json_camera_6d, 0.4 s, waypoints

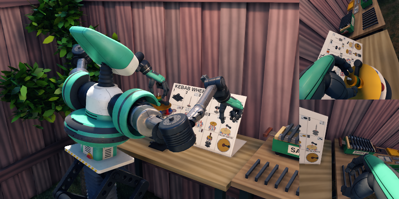R 333 85 1375, -3 87 50, 92 -17 34, 34, tips 15 22 124, 24 71 126, 6 71 126, -10 40 66, -22 39 59. L 46 -22 1697, 5 93 36, -98 -2 18, 35, tips 15 -21 124, 24 -72 125, 7 -71 125, -10 -40 63, -22 -40 57. Base. Camera 888, -5 -93 -36
{"right": {"position": [0.333, 0.085, 1.375], "rotation": [-0.381, -0.469, 0.797, 0.924, -0.169, 0.343], "gripper": 0.034, "thumb": [0.015, 0.022, 0.124], "index": [0.024, 0.071, 0.126], "middle": [0.006, 0.071, 0.126], "ring": [-0.010, 0.040, 0.066], "little": [-0.022, 0.039, 0.059]}, "left": {"position": [0.046, -0.022, 1.697], "rotation": [-0.175, 0.360, -0.916, -0.984, -0.020, 0.180], "gripper": 0.035, "thumb": [0.015, -0.021, 0.124], "index": [0.024, -0.072, 0.125], "middle": [0.007, -0.071, 0.125], "ring": [-0.010, -0.040, 0.063], "little": [-0.022, -0.040, 0.057]}, "base": [0.000, 0.000, 0.000]}

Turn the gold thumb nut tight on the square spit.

{"right": {"position": [0.333, 0.085, 1.375], "rotation": [-0.381, -0.469, 0.797, 0.924, -0.169, 0.342], "gripper": 0.034, "thumb": [0.015, 0.023, 0.124], "index": [0.024, 0.071, 0.126], "middle": [0.006, 0.071, 0.125], "ring": [-0.010, 0.040, 0.066], "little": [-0.021, 0.040, 0.059]}, "left": {"position": [0.047, -0.022, 1.697], "rotation": [0.613, 0.252, -0.749, -0.789, 0.253, -0.560], "gripper": 0.035, "thumb": [0.015, -0.022, 0.124], "index": [0.024, -0.072, 0.125], "middle": [0.007, -0.072, 0.125], "ring": [-0.010, -0.040, 0.065], "little": [-0.021, -0.040, 0.059]}, "base": [0.000, 0.000, 0.000]}
